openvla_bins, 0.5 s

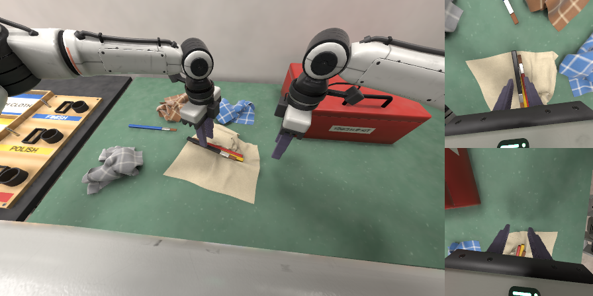R 168 -2 466, -1 58 81, -37 75 -55, 50. L -53 -31 529, 0 58 81, 46 -72 52, 30. Base. Head 6 54. Camera 1268, 0 -58 -81

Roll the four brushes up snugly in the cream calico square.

128 128 128 128 128 128 100 128 135 136 128 129 130 54 128 128 128 128 128
